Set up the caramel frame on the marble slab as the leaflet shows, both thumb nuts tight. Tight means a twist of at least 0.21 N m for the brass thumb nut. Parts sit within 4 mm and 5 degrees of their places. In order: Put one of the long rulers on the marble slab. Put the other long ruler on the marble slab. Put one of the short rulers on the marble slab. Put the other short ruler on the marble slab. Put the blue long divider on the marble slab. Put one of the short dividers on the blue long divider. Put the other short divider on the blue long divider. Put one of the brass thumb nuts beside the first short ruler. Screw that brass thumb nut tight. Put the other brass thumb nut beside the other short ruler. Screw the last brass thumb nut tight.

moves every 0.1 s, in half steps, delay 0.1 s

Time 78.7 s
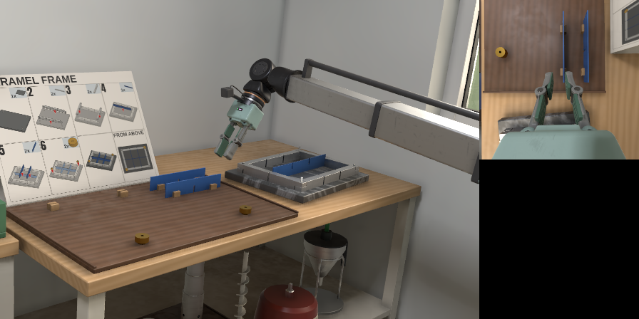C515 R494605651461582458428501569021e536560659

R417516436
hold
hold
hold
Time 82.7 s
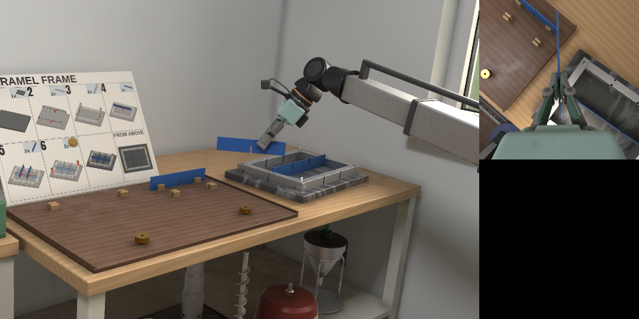C515 R526600669445583509517501599002e573556645

R630518574500584498500
R611532562500572498500
R589542551500558498500
R555536531500536498500
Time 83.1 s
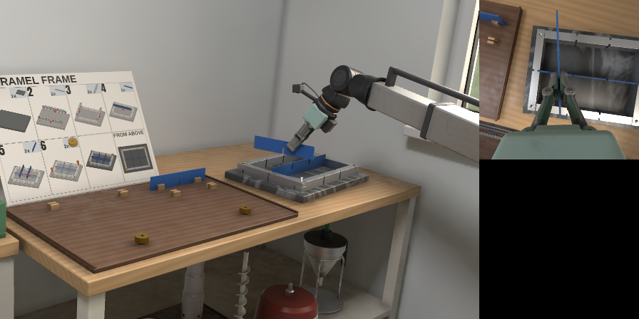C515 R545604680454583530557501582002e586560642

hold
hold
hold
hold
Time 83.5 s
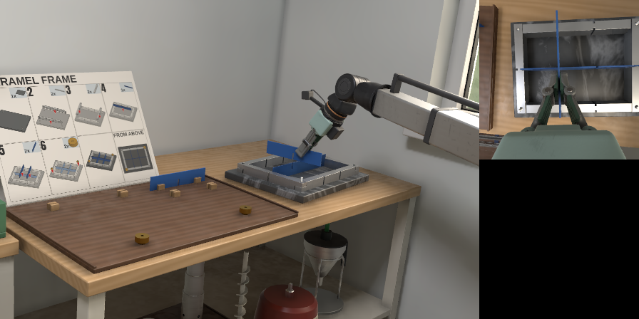C515 R549607682457584534563501578002e587562642

hold
hold
hold
R500504500
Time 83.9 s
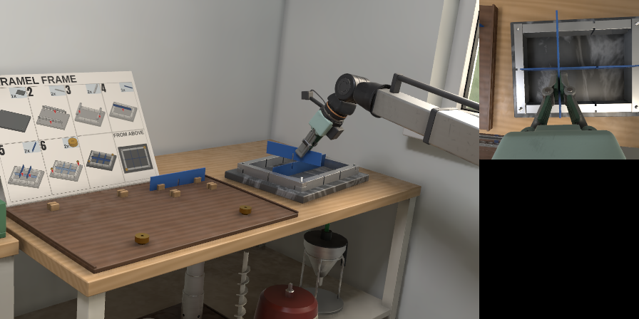C515 R548607682457584534563501578002e587562642

R498508500500500498500
R498512500
R498514500
R500512500
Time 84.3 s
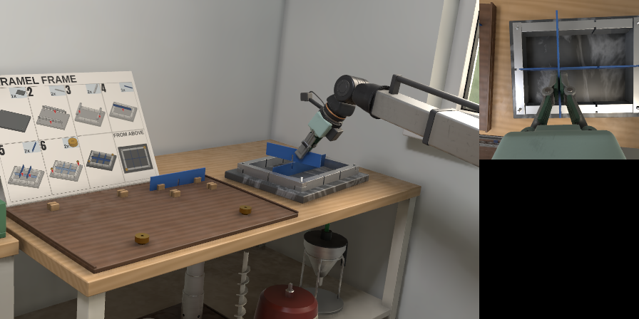C515 R548608682458584534563500578002e587563642

R500510498
R500506496
R498506496
R498508498
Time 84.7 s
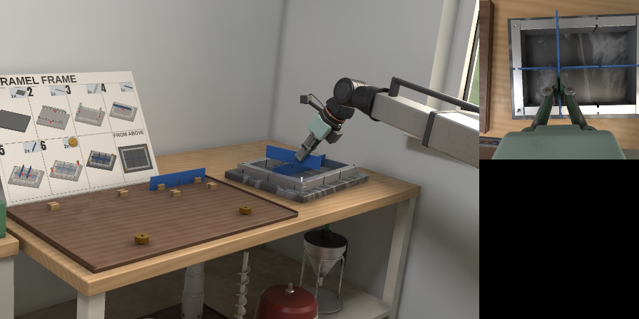C515 R548610681458584534563500578002e587564641

R498508500
R500508500
R500508500
R502506500
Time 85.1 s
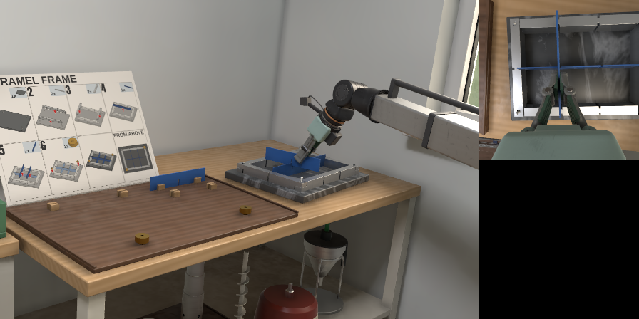C515 R548611681458584534563500578002e587565641

R504504502
R505504507
R505502507
R505502507
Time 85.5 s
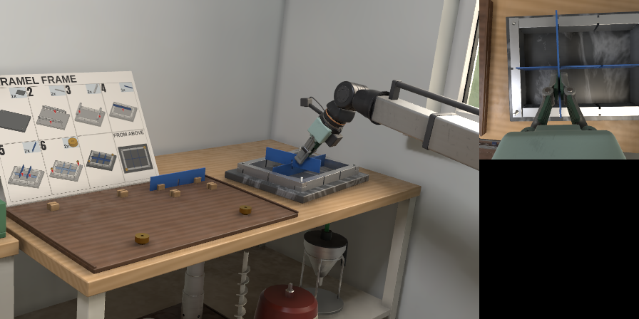C515 R549612682457584534563500578002e587566642

R503502504
R502500502
R496502500
R492502497500504498500
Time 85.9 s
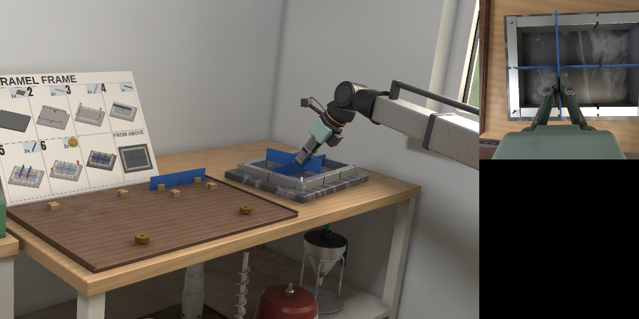C515 R549612682457584534562500578002e587566642

R491504495500504500500
R492506497502502502500
hold
R500504502503498504500
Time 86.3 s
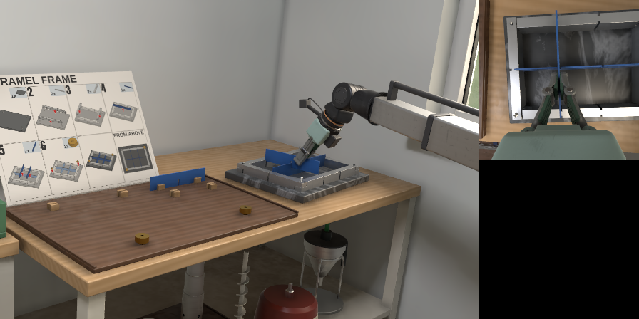C515 R548612682458584535564500577002e586567641

R502502504502496502500
R503502506502494502500
R503502506502494502500
R502504504
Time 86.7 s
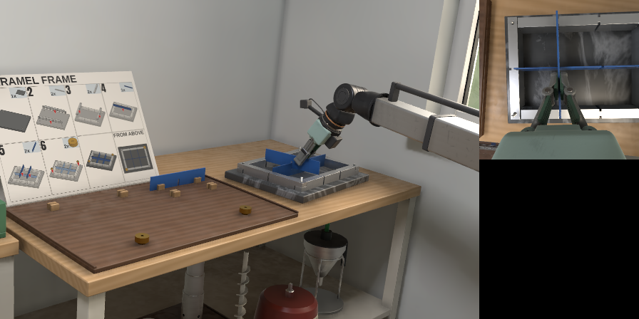C515 R548613682456583534562500579002e588567642

R500504502502500500500
R500506500504502500500
R500508498504504500500
R500508496
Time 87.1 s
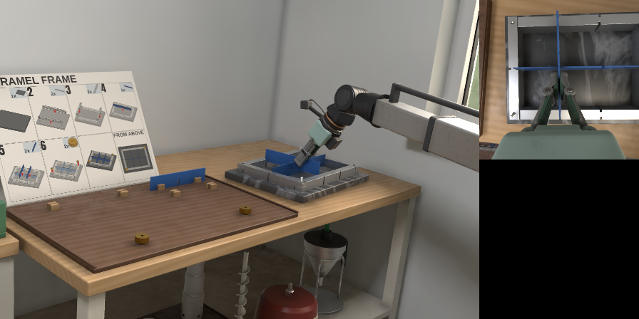C515 R548613682456582535562500578002e588568642

R502506496
hold
R504504497
R504504497498500500500
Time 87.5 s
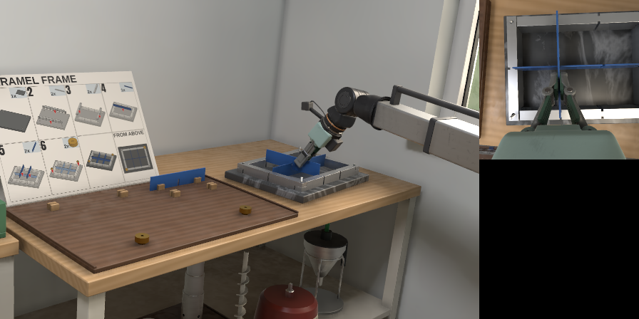C515 R549614681456582536563499578002e588569640

R504502497
R504502497
R502504498
R500508500
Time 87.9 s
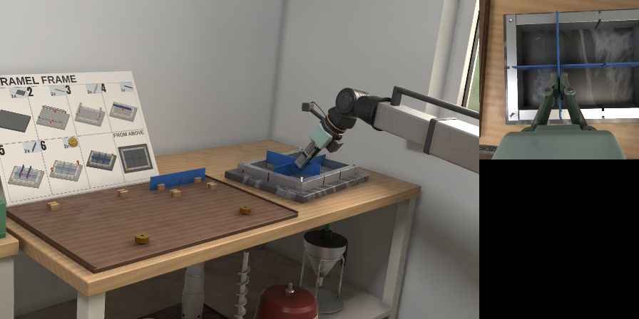C515 R549614681455582536563500578002e589569640

R498510502
R496512502
R498512502
R498514502
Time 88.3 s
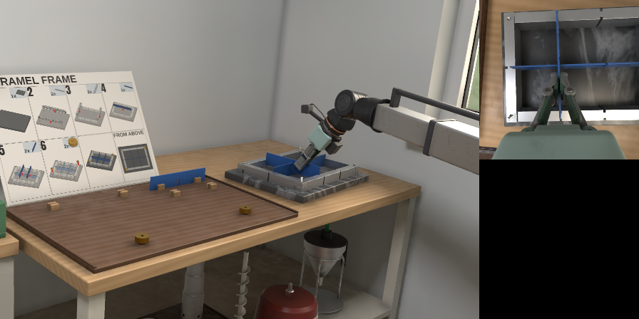C515 R548616681456582536563500578002e588571640

R500514500
R500512500
R500508500
hold
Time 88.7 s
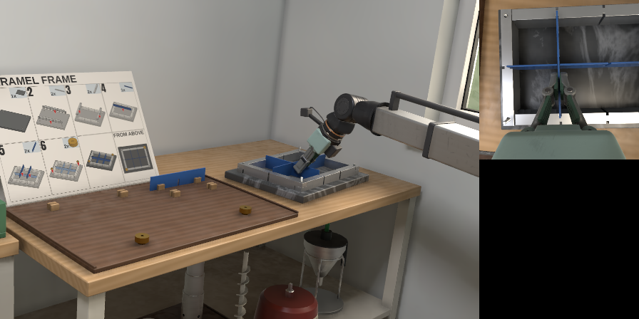C515 R548618681455582536563500578002e588572640

hold
R500500500500500500500
hold
hold
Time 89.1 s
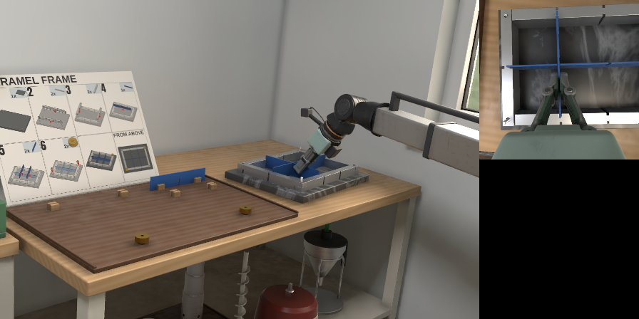C515 R548618681455582536563500578002e588573640

hold
R500500500500500500511
hold
hold
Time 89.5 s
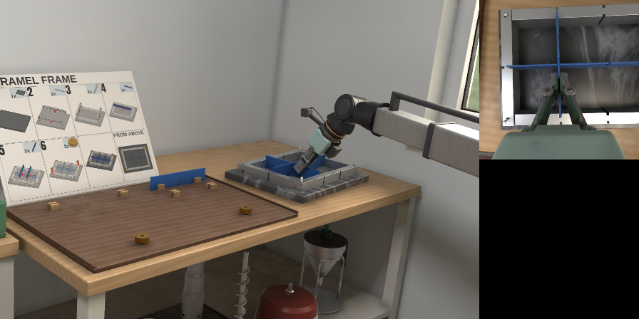C515 R548618681455582536563500578005e588573640

hold
hold
hold
R500468500
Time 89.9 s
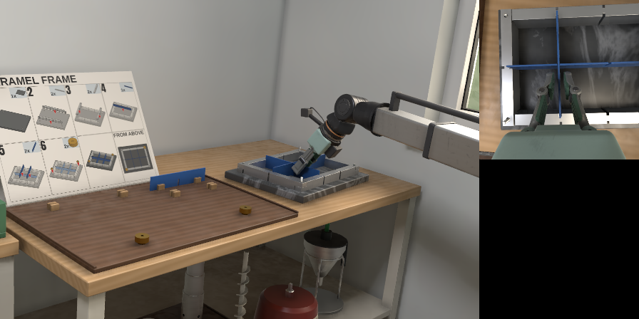C515 R548618681455582536563500578017e588573640

R494436497500498498504
R467420488505484495500
R432428476509468493500
R397450466515452490500
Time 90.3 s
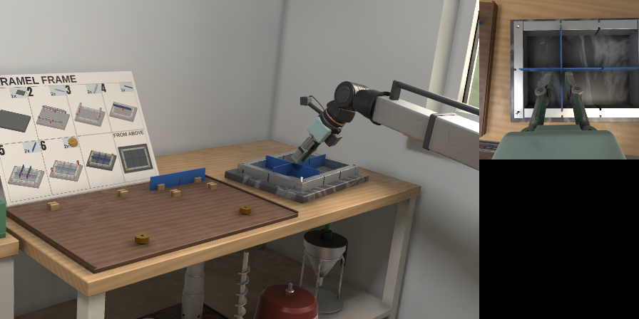C515 R546609680455582536559498580021e587566640

R374468457519442490500
R363480451520436488500
R359488449518432488500
R357494449514428488500
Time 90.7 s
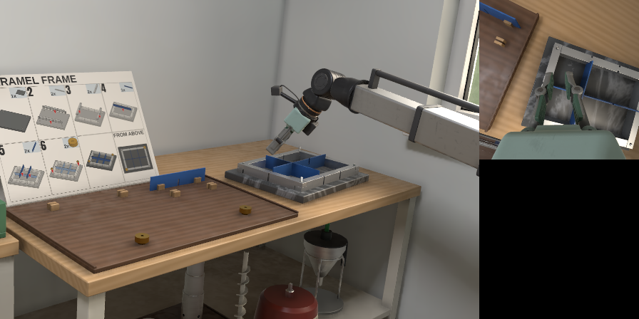C515 R526603673450582528530486594021e573560638

R359500449508426487500
R359506447500424486500
R359510447492424487500
R361514447483422488500
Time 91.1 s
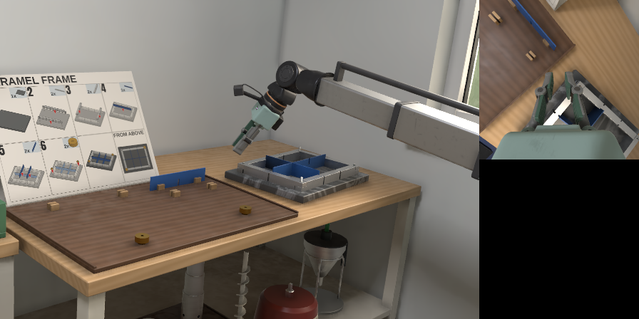C515 R499603663449586506482482597021e546558642

R362518445477418489500
R364520445472418495500
R369520448470422500500
R408514463477444503500
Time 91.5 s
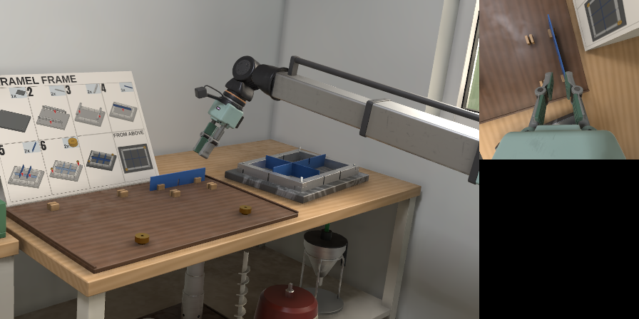C515 R479606655456587476444494583021e526559650

R450508480
hold
hold
hold
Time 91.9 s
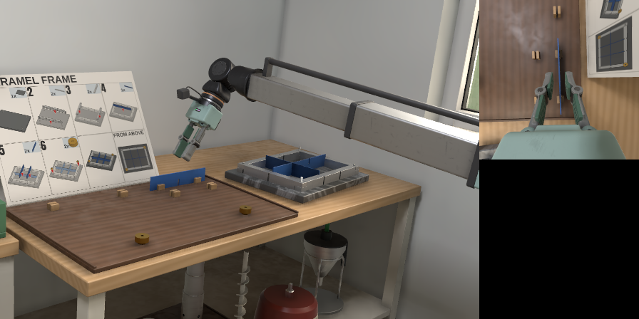C515 R470607652461584462430499571021e511562657

hold
hold
hold
hold
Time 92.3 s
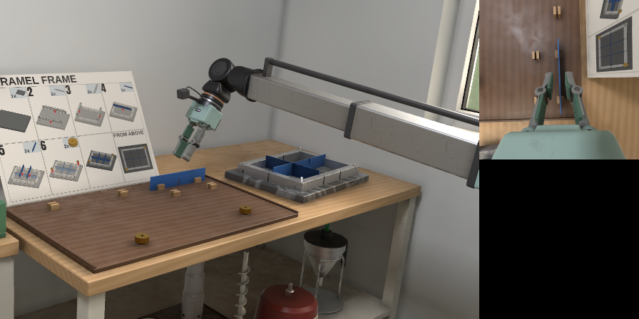C515 R470608652461584462430499571021e511562657

R507520509
R514540514500498498500
R520558520
R520562520
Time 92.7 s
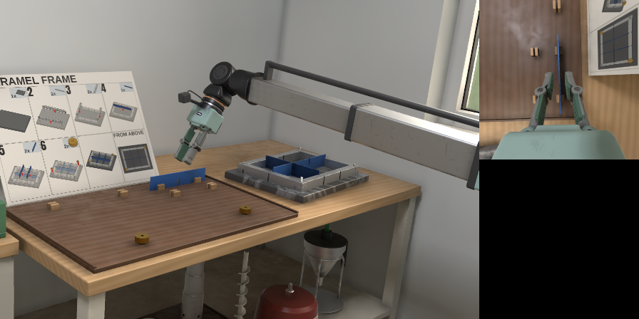C515 R472612653462584462429500571021e513566658

R514558514498500500500
R509548509
R503530504
R502516502
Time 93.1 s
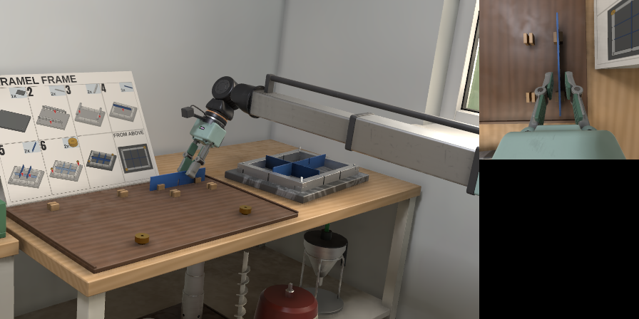C515 R474620655462584461429500571021e514573660

hold
R500500500500500500479
R500500500
hold
